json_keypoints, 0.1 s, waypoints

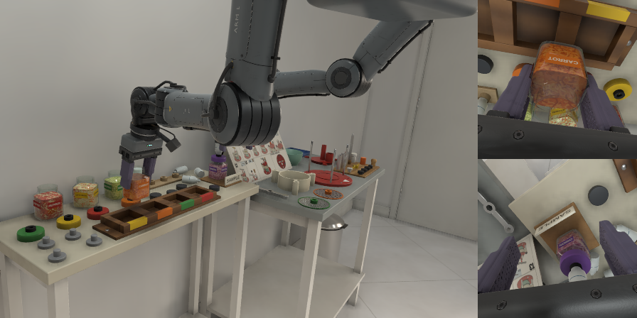R 574 -75 963, 0 0 -100, 0 100 0, 94. L 444 302 923, 19 8 -98, -39 92 0, 56. Base. Camera -434 572 1220, 81 -53 -24, -53 -84 7
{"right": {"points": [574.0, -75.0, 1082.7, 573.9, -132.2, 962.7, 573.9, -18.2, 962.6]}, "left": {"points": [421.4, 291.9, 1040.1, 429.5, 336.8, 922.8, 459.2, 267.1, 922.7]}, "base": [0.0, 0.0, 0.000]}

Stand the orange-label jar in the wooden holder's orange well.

{"right": {"points": [574.2, -74.9, 1083.5, 574.2, -132.0, 963.6, 574.2, -18.0, 963.5]}, "left": {"points": [413.7, 252.7, 1020.4, 423.8, 293.1, 903.1, 449.6, 232.4, 903.0]}, "base": [0.1, 0.1, -0.001]}
